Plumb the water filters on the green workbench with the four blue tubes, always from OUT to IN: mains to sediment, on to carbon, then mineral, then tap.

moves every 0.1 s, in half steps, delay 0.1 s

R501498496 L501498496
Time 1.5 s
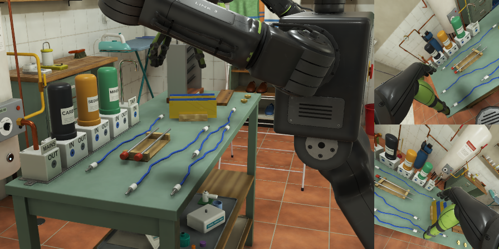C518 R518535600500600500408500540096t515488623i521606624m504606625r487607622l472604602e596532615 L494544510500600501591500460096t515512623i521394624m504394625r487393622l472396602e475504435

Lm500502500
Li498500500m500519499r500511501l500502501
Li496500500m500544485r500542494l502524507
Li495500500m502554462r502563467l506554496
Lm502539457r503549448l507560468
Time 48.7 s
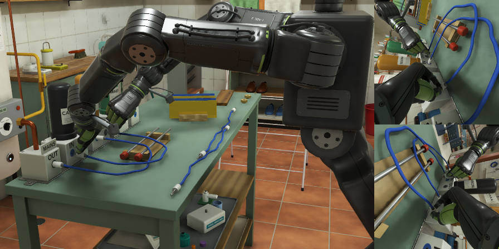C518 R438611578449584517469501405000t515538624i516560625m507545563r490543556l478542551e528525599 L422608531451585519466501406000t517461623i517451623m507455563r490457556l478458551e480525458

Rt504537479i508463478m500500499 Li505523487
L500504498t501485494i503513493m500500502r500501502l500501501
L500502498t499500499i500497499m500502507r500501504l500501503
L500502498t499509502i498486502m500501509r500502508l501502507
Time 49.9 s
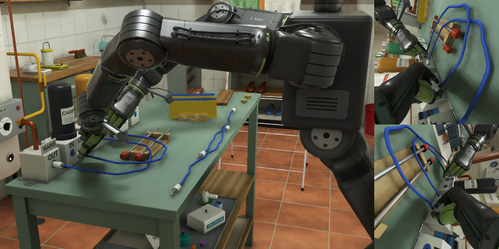C518 R438611578449585517469501405000t515538624i516560625m507545562r490543556l478542551e528524600 L425610530445582518469501405009t515471624i515436625m506457574r490460566l479461560e479525451

hold
L502498498
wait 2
L500498500502500502500i500500501
L498502500503500507500t500496500i500504500
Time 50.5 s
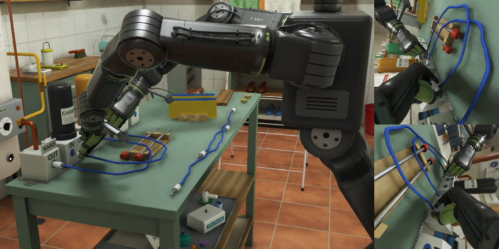C518 R438611578449585517469501405000t515538624i516560625m507545562r490543556l478542551e528524600 L425610530445582518469501405009t515471624i515436625m506457574r490460566l479461560e479525451

L496506497504500511500i500505500
L498504498503500509500i501506500
L500500498i501505500
Lt500497499i500504498
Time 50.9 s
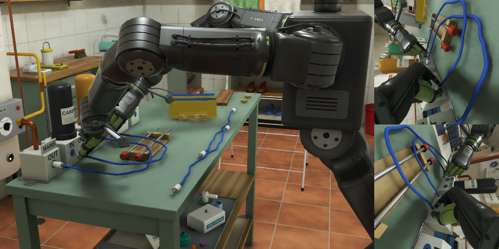C518 R438611578449585517469501405000t515538624i516560625m507545562r490543556l478542551e528524600 L424611530441578520469501405004t515468624i516440626m506457574r490460566l479461560e479528448

Lt501491497i501509496m500500498r500500497l500500498
Lt501485495i502514494m501500497l501500497
Lr500500497
Li502514495m500500497r500500497l501499497
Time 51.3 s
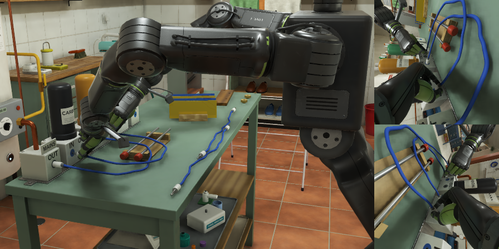C518 R438611578449585517469501405000t515538624i516560625m507545562r490543556l478542551e528524600 L424611529441578520469501405002t515466624i516442625m506456572r490460564l479461557e479528448

Lm500500497r500500497
Lt502482494i503518493m500500497r500500497l500500498
L500494500497500491500t504471487i506529485m500500497r500500497l500500498
L500490500495500485500t505464482i507535480m500500497l500500498
L498490502496500489500i508535479m500500497r500499498l500499498
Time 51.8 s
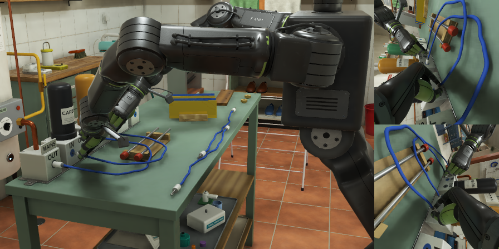C518 R438611578449585517469501405000t515538624i516560625m507545562r490543556l478542551e528524600 L424611529443580520469501405001t515466624i516442625m507456568r490460560l479460554e479527450

L496494501t506464481i508536479m500500497
L493496503r500499498l500499499
L489498502m500499498l500499499
L486498501e499514506
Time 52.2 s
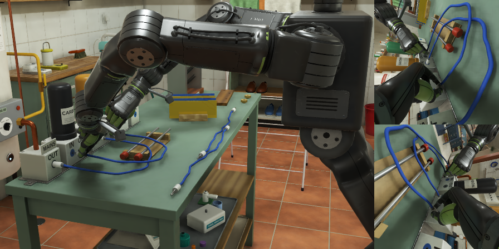C518 R438611578449584517469501405000t515538624i516560625m507545562r490543556l478542551e528524600 L424610530447583518469501405001t516465623i516442625m507456564r491459557l479459552e479525454

L486498501r499499499e499514506
Le499510504
hold
L494496499
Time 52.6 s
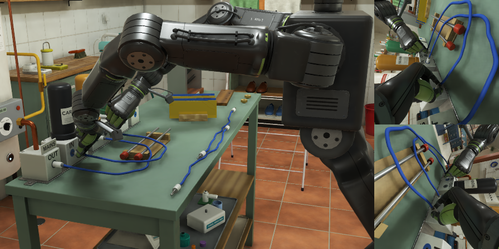C518 R438611578449584517469501405000t515538624i516560625m507545562r490543556l478542551e528525600 L422611530447583518469501405001t516465623i516442625m507455563r490458556l478458551e479527454

hold
Rt502528487i505470486 Lt503473488i506528486r500499500
Rt501510497i502489497e503508505 L496498497t501490497i502510497
R500498500t500499500i500501500 L498498498t500501500i500499500r500501500
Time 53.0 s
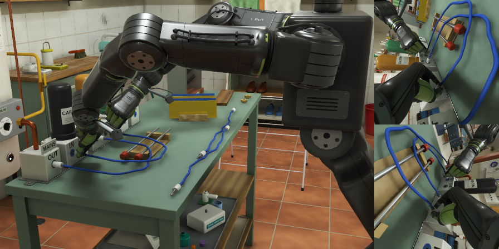C518 R438611578449584517469501405000t515538624i516560625m507545562r490543556l478542551e528525600 L422610531448583518469501405001t516465623i516442625m507455563r490458556l478458551e479527454

Rt500497500i499503500 Lt500503500i500497500r500501500
R502498500t500496499i499504499 L500498498t500504500i499496500
R511498496 L509496496498498498500
R520496489500500498500i500502500 L520496491499500496500t500502500
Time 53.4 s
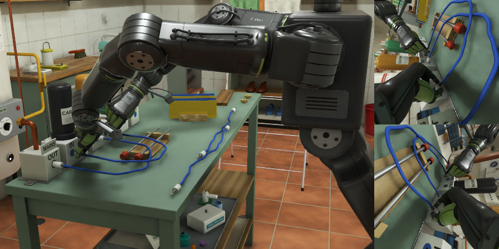C518 R437611578449584517469501405005t515535624i516564625m507545562r490543556l478542551e528525601 L422610530447583518469501405006t517468624i516439625m507455563r490459556l478458551e479526454

R525496486501500496500t500496500i500499500m500499504r500498503l500498502 L526494492499500496500t499501500i500499500m500499503r500501502l500501503
R523498488t500496501m500498507r500499503l500499503e505500507 L524494492499500496500i500499500m500500505r500501506
R514498490498500498500m500498508r500498506l500498506 L515496495499500496500t499501501m500501504r500500505
Rm500500503r500499504 Lm500501506r500500503l501502503
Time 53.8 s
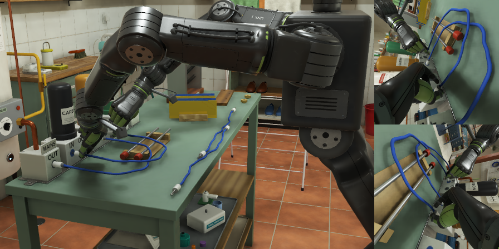C518 R442611576451585518469502405008t515531624i516565625m507544566r490542558l478540553e530523602 L426610529450585517469501405009t516470624i515436626m507455566r490460559l478459554e480523453

Rm500500502l500500503 Lr500500502l501502503
Rm499500502r500500502l501500502 Lm499499503r500500502l501501503
Rr500500502 Lm499500502r500500502
Rm500500502r500500502 Lr500500502l500500502
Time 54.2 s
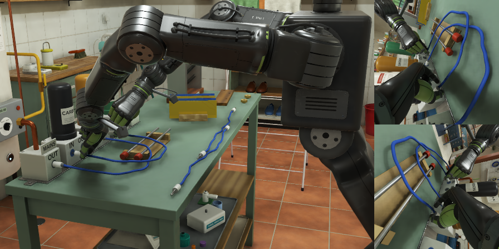C518 R442611576451586517469501405009t515529624i516564625m507543570r490541562l478540558e530523603 L427610529451585516469501405010t516471625i515436626m507456571r490460563l479461557e480523453

Rm500500502r500500502l500500501 Lm500500502r500500502
R502498500 Lm500500502
Rm500501502r500499501 Ll500500501
hold
Rt500505500i500497501 Lt499494500i500505500
R500498498
Rt500505500i500496500 Lt500494500i501506500
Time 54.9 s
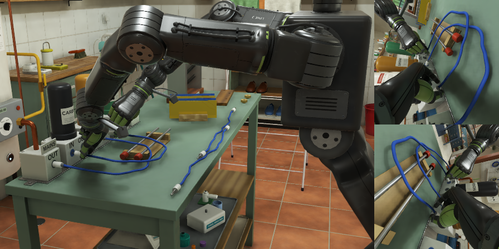C518 R442612576451586517469501405008t515530624i516564625m506543574r490540566l478539559e530523603 L427610529451585517469501405008t515470625i515437626m506456574r490459566l478461560e480523453

R500498498t499505500i500493500 L502498500t500495500i501506500
Rt500505500 L500498500t500495500i500506500
Rt499500500i501494500 Lt500495500i500506500
R500496498t500499500i501493499 L500498500t500494499i500501499
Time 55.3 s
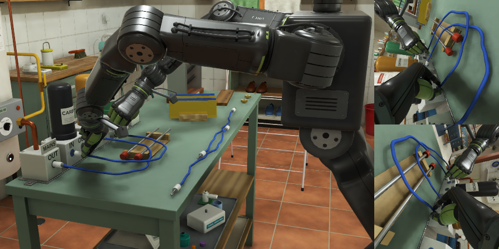C518 R442612576451586517469501405000t515536625i516557626m506543574r490540566l478539559e530524602 L427610529451585517469501405000t515463625i516444626m506456574r490459566l478461560e480523453

R492496501i501493499 Lt500492499
R485498503i501493498e493518495 L498500500t500490497i501510497
R481498507t499510497i501491497e493522495 L491498503t500490497i502512497m500500498r500500499l501499499
R480498509t501526490i504477489m500500497r500501498l501500498e491520492 L485496505r500500498l501499498
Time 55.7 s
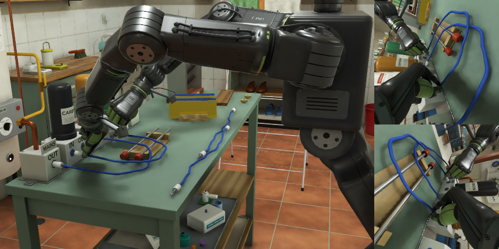C518 R440611576451586517469501405000t516533625i516553626m506543574r490540566l478539559e529525602 L427610529451585517469501405000t516461625i516443626m506456574r490459566l478461560e480523453

R477496512t503539481i508465479r500500497e492516490 L477498506t500489496m500500498e498520510
R473496513t503542477i508462475m500500497r500500497l501500497e491518492 L470498507m500501498e499524508
R471496515m500500497r500500497 L466498506i501510497r500500499l500500499
R470498517m500500497r500500497l500500498 L468502506m500500499
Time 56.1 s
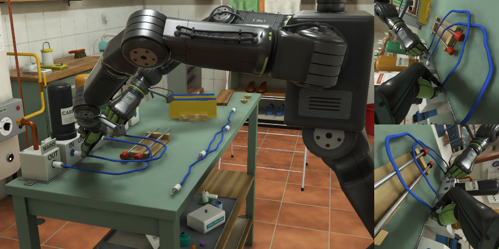C518 R439611576452586516470501405000t518534625i517551625m506544571r490540563l479539557e528528601 L425609530451586517469501405000t519462625i517446626m506456572r490459564l479460558e479526455

R479502513502502502500t503541478m500500497r500500497l500500498 L467504504
L463504503
Ri508462475m500500497r500501497l500501498
hold
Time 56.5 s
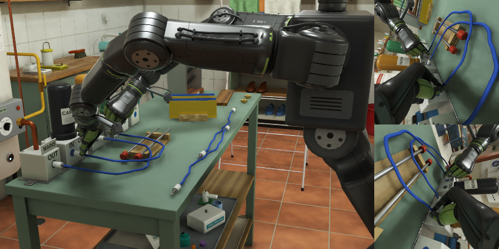C518 R437611577452586516469501405000t518535625i517552626m506544568r490540560l479540555e527529600 L424609531453586517468501405000t519462625i517450625m506456571r490459563l479460557e480527457

Rm500500497l500501498
Rt503541478m500501497r499501498l500501498
R483500513t502539480i507464478 Le499516494
R492502511t501533485i506469483r500501499 L491510496
